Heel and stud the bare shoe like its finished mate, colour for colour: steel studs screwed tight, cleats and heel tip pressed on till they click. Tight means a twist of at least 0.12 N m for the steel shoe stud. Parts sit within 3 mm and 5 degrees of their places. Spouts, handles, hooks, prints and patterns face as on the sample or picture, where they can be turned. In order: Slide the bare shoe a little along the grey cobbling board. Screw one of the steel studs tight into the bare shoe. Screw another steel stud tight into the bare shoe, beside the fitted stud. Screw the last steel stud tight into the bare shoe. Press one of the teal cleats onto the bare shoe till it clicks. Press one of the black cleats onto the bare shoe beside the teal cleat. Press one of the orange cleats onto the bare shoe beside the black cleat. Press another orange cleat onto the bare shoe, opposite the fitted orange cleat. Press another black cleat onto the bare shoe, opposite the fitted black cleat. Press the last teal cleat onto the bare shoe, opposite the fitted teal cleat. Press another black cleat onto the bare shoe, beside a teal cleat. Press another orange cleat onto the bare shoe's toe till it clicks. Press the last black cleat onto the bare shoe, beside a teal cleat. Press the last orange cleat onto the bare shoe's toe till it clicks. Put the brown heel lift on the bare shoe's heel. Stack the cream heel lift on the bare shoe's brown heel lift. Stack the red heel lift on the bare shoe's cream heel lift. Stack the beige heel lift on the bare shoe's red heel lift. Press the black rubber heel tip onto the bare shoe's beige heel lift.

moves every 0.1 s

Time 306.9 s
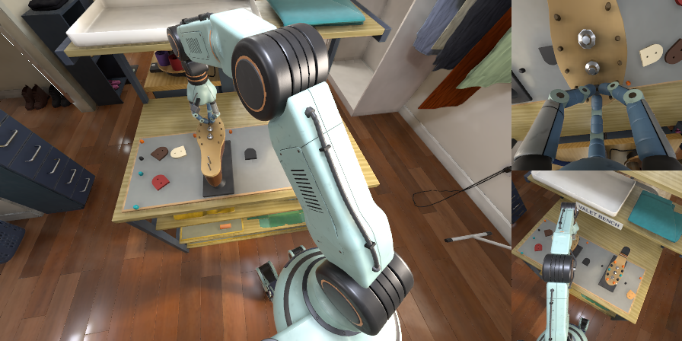C557 R457616381500600500421500562007t500490646i511506647m490506647e508535313

R500501500500559501500
R500501500500559500500
R500501500500560500500
R500500500500559500500
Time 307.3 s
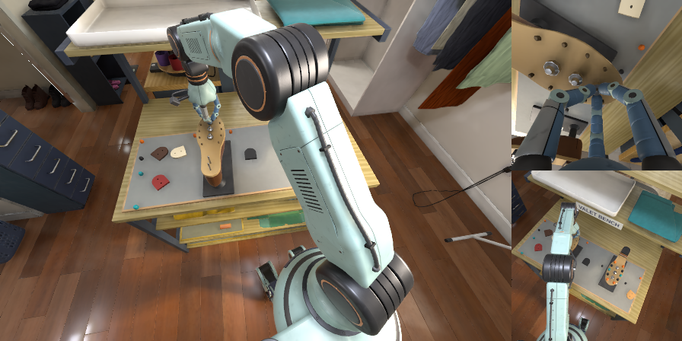C557 R457616381500600500500500600007t500490646i511505647m490506647e509535313

R500500500500559501500
R500501500500560501500
R500500500500560501500
R500500500500559500500
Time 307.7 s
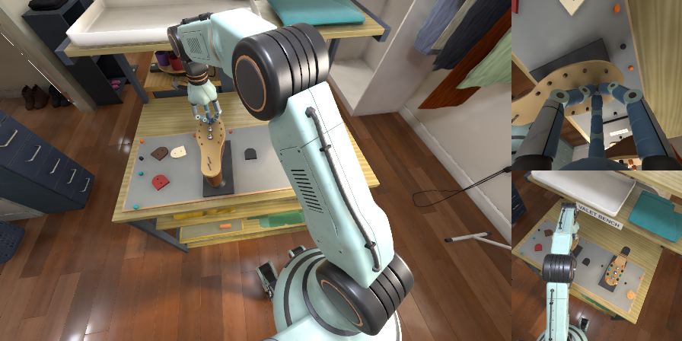C557 R457616381500600500578500562007t500490646i511505647m490506647e509535313

R500500500500559500500
R500500500500559501500
R500500500500559501500
R500500500500559500500
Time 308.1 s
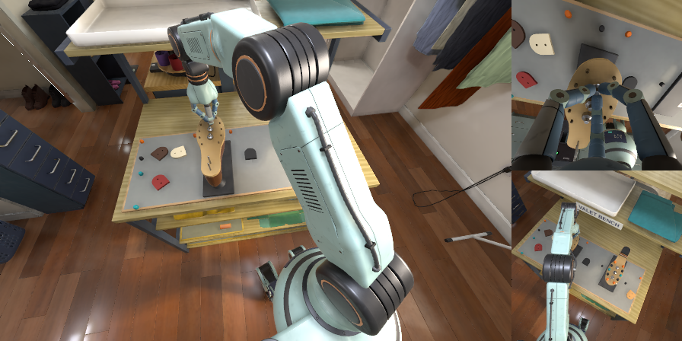C557 R457616381500600500599500489007t500490646i511505647m490506647e509535313

R500500500500555500500
R500500500500534500500
R500500500500512500500
Rt500506497i490495495m509495495
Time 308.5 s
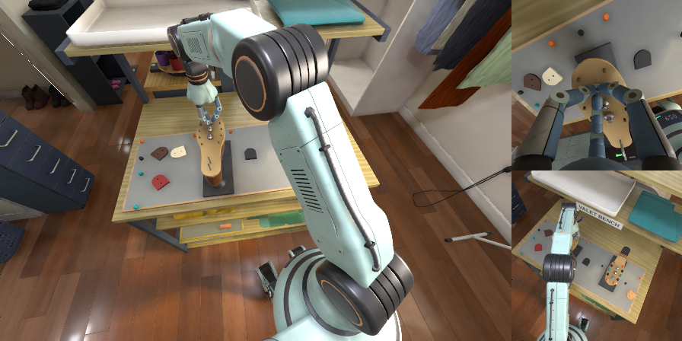C557 R457616381500600499573500432007t500490646i511505647m490506647e509535313

Rt500505498i492496496m507495496
hold
R500499500501495500500t500503498i494498496m505497497
R500498500500488500500t500499499i498500498m500499498
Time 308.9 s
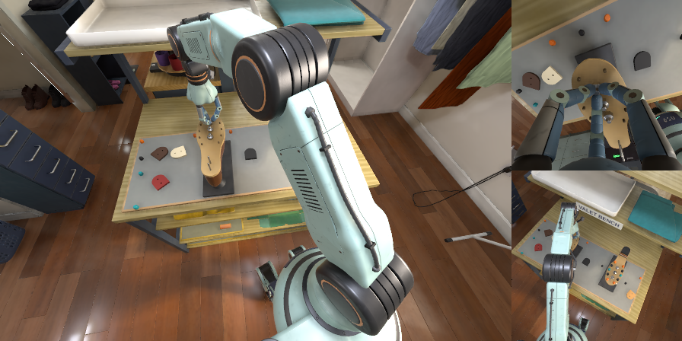C557 R457616381500600500577500436007t500489646i511506647m490506647e509535313

R500498500500472500500t500496500i502502500m498501500
R500499500500457500500m496502501
R500500500500450500500t500497501m497502501
R500500500500449500500
